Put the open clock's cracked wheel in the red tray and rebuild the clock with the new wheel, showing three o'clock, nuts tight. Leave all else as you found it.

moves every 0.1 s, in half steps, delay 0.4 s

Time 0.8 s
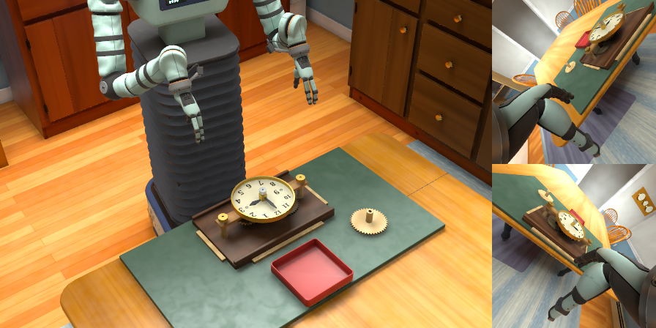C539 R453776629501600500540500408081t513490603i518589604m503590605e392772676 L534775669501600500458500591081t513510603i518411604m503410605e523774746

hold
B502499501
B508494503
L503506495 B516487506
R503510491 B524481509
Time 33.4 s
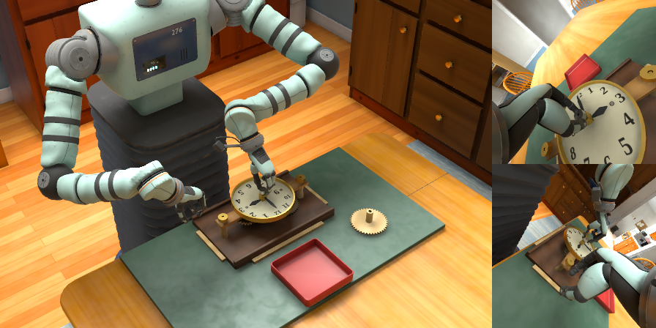C539 R457778542500600500582500557014t513521604i513558605m505536562e375757552 L501785573500600500432500573006t513474604i513448605m505463553e543730636

L498502501500576500500t500502500i500499500
L498502501500594500500t500502500i500499500e537440539
L499502503499604503500t500503500i500498500
L499502504501602502500
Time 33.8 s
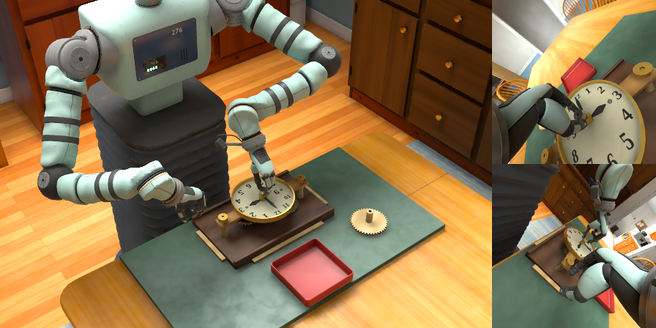C539 R457778541500600500582500557014t513521604i513558605m505536562e375757552 L501785572500600501443499582008t513475604i513446605m505463553e545728638

L501498502499580503500i500498499
L500498500499556503500
L498500501501546502500i500500499e489424459
L496502501501546502500i500500501m500501502
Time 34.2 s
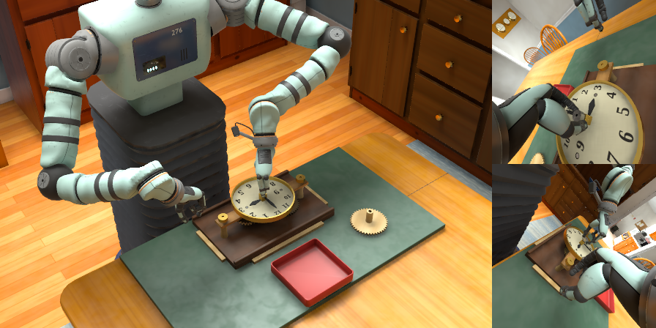C539 R457778541500600500582500557014t513521604i513558605m505536562e375757552 L501785572501600501507499600011t513477604i512444605m505463553e552717645

L502500499499544498500t499501501i500499501m500500505e480434456
L503500497499544496500t499502501m500501506
L496502501500548500500m500501506
L497500505501550502500t500501500m500500504
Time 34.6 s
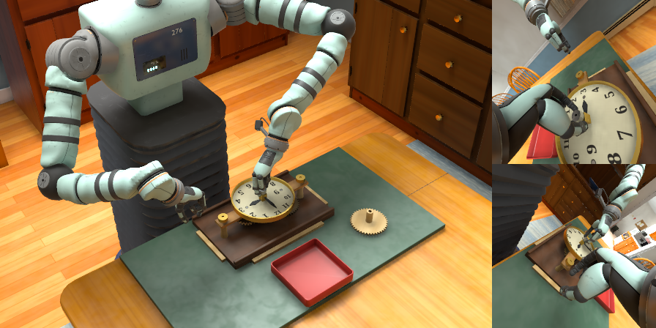C539 R457778542500600500582500557014t513521604i513558605m505536562e375757552 L501785573500600501554500584013t513478604i513442604m505463553e553703640

L500500506501552502500m500500502
L499502503500572500500m500500502
L498502501500594500500m500500502e472534456
L496502501500602500500
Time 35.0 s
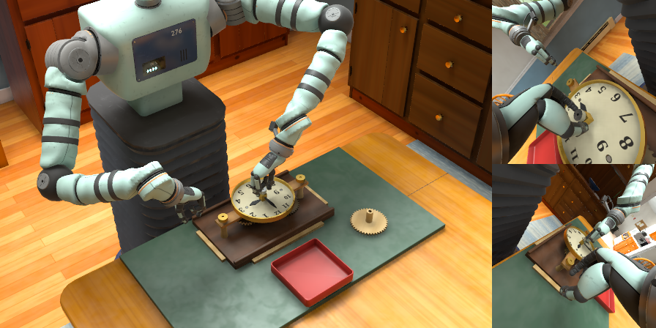C539 R457778541500600500582499557014t513521604i513558605m505536562e375757552 L501785572501600500580499560015t513480605i513441605m505464559e551701636

L496500501500604500500
L499502503500604500500e444500427
L499502503499606498500
L499500503499606496500
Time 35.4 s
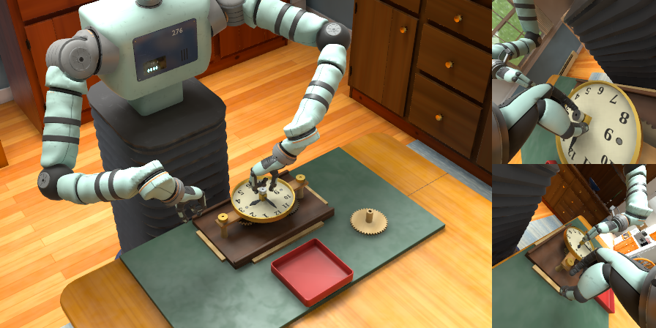C539 R457778542500600500582500557014t513521604i513558605m505536562e375757552 L501785573500600500600500509015t513480604i513441605m506464562e548712633

L501502502499604496500
L503502501501604496500
L501502504501606496500e460486464
L501502502499606496500
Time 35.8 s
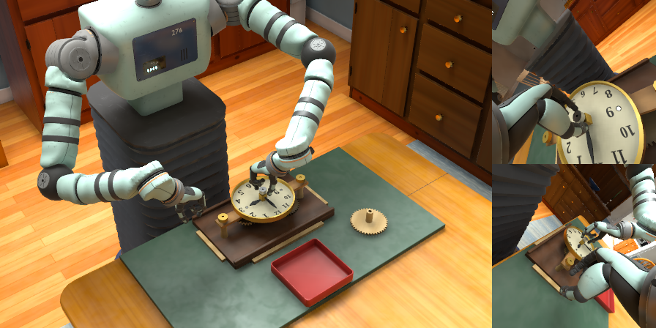C539 R457778541500600500582500557014t513521604i513558605m505536562e375757552 L501784572499600499576501435015t513480604i513441605m506464562e537714619

L501502502499604498500e480486483
L501500502499604498500
L501502504499604498500
L501504504499602498500
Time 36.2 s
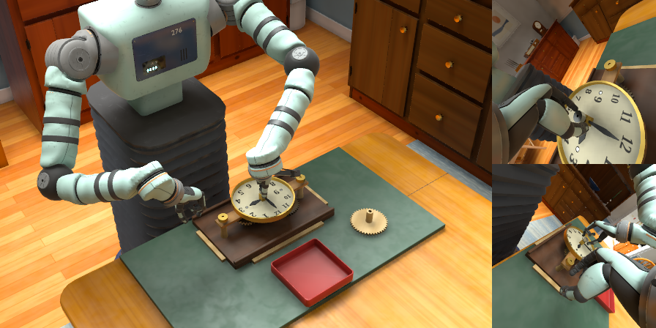C539 R457778541500600500582500557014t513521604i513558605m505536562e375757552 L501784572499600500505500400015t513480604i513441605m506464562e526714609

L503502501498602501500
L501502502498602501500
L501502504500596500500
L501502504499558498500
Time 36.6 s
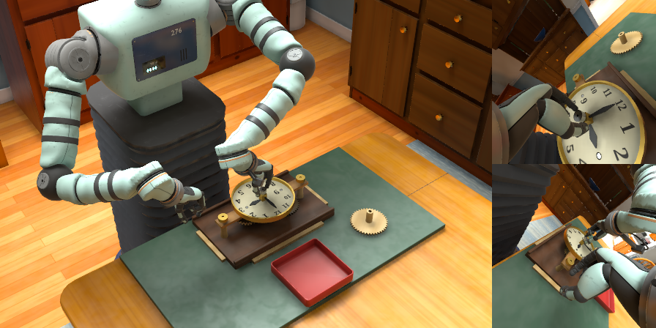C539 R457778541500600500582499557014t513521604i513558605m505536562e375757552 L501785572500600501431500428015t513480604i513441605m506464562e525714608

L501502502497518499500
hold
hold
hold
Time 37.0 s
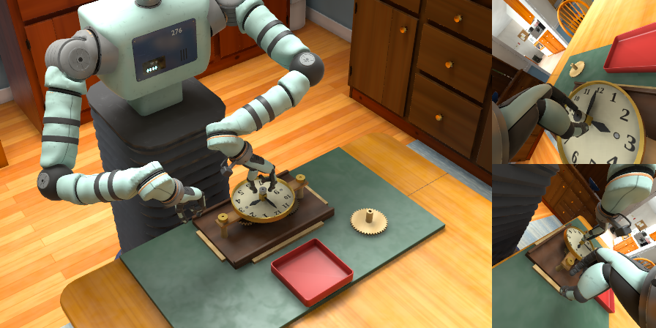C539 R457778541500600500582499557014t513521604i513558605m505536562e375757552 L501784572499600501400499497015t513480604i513441605m506464562e532723617

hold
Lt500495500i500505500
hold
Lt500495500i500506500
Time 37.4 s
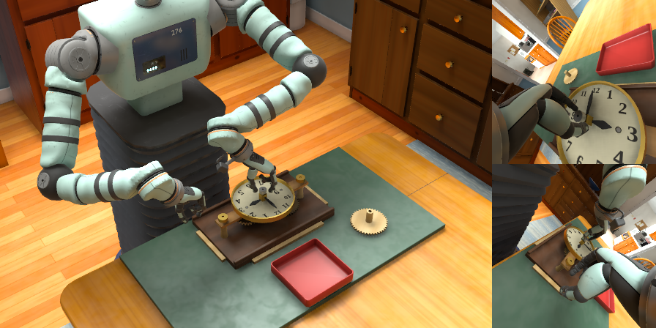C539 R457778541500600500582499557014t513521604i513558605m505536562e375757552 L501784572500600500400500505015t513480604i513441605m506464562e533725619

Lt500496500i500505500
Lt500498499i500503499
Lt501492498i502509497m500500498
Lt501486496i502514495m500500497
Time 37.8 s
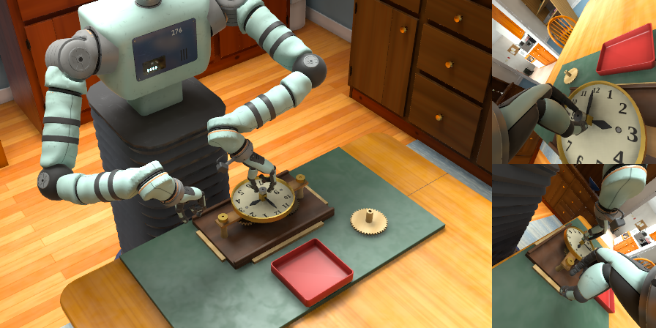C539 R457778542500600500582500557014t513521604i513558605m505536562e375757552 L501784572500600500400500505010t513477604i513445606m506464562e533725619

Lt502485495i503515495
L499502503500478500500t502484495i503515495m500500497
L499502503501436502500m500500497
L501502502501406502500
L500502500502398499500m500500497
L500502500502398499500
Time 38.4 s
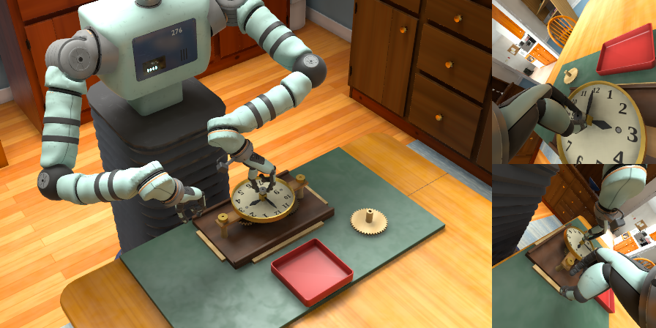C539 R457778541500600500582500557014t513521604i513558605m505536562e375757552 L501784572500600500400500505006t513475604i513448605m506464560e533725619

L501500502500398500500
L501500502500398500500t504485495m500500498
L501502502500398500500
L501502504498398501500
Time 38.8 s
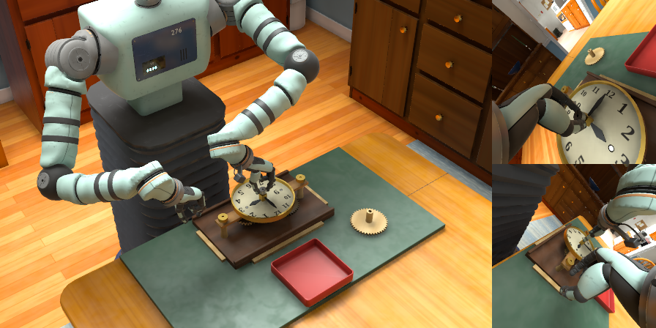C539 R457778541500600500582500557014t513521604i513558605m505536562e375757552 L501785572500600500416500446006t512474604i515448605m506464557e526716610

L503502503498398501500t505485495m500499499
L503502503500398500500
L503502503501398502500
L503502503499398503500e557512554
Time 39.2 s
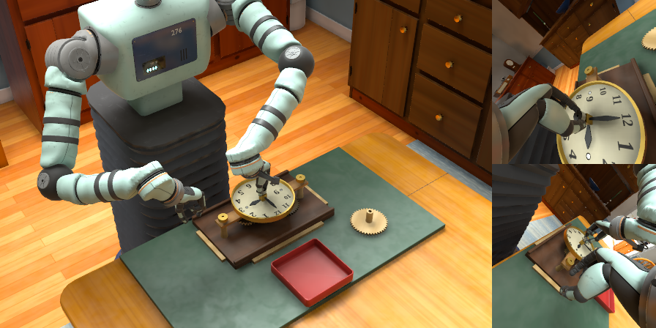C539 R457778541500600500582499557014t513521604i513558605m505536562e375757552 L501785572500600500479500402006t512474604i515448605m506464554e524712607

L503502503498398501500
L504502505498398501500
L502502506498396501500
L502502506501398502500
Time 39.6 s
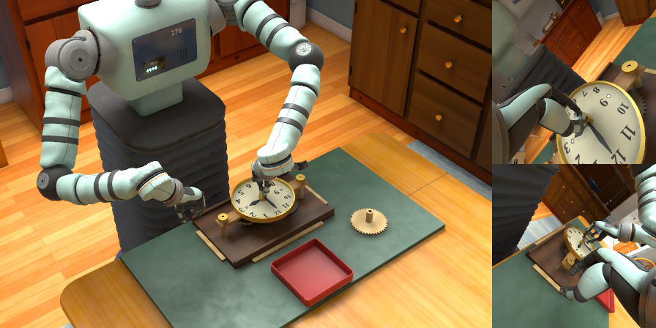C539 R457778541500600500582499557014t513521604i513558605m505536562e375757552 L501784572500600500554500416006t513474604i515448605m506463553e532713613

L501502504499398503500
L501504504498400501500t505485495m500499499e536462554
L502504506497404499500
L501504504497412499500
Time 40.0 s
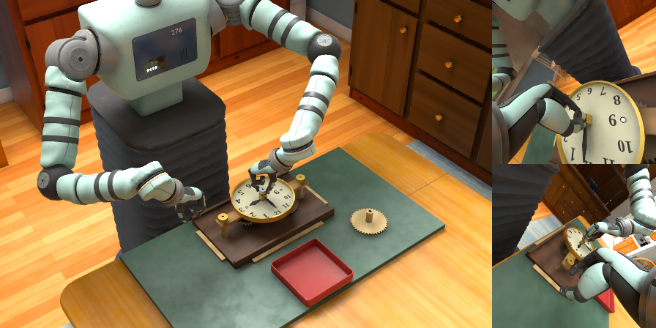C539 R457778541500600500582499557014t513521604i513558605m505536562e375757552 L501784572501600500598499480006t513474604i515448605m506463553e544714628

L500502506499430503500e504442499
L496502508501444502500i501517494e512508526
L496504508500448500500e517558547
L498504507498436501500
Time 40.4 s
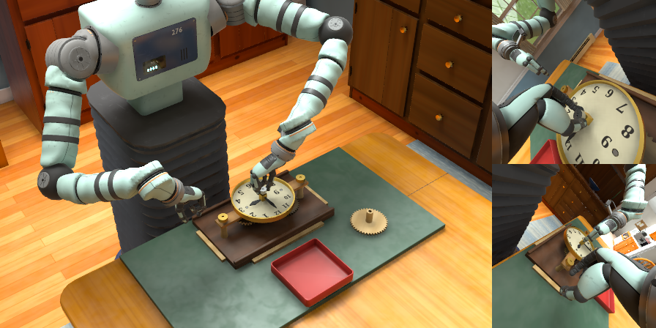C539 R457778542500600500582500557014t513521604i513558605m505536562e375757552 L501785572501600501585498553006t514474604i515447606m506462553e551707638

L497504505497416499500
L497502503499400498500
L499502503497396499500t501487496i502516494
L499502503497398497500
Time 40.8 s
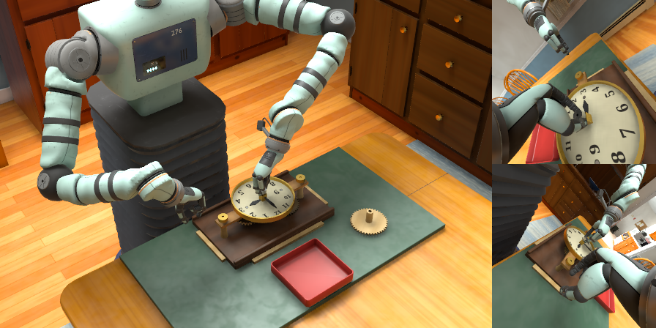C539 R457778541500600500582499557014t513521604i513558605m505536562e375757552 L501785572500600501550499587006t515473604i514447605m506462552e553707642

L499502503499398498500e454552447
L499502503499422498500
L498500501499464496500
hold
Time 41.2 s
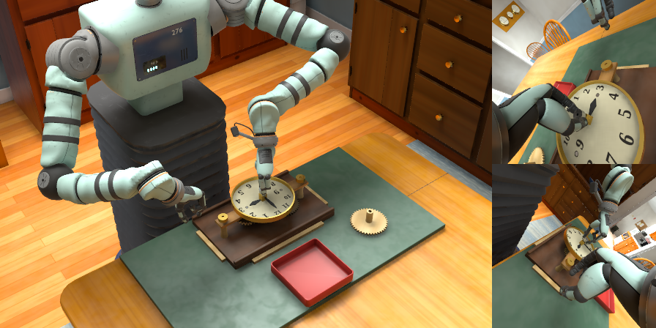C539 R457778542500600500582500557014t513521604i513558605m505536562e375757552 L501785572499600501481499598006t516473604i513447606m506462552e550724645

L499502503
Lt500485495
hold
hold
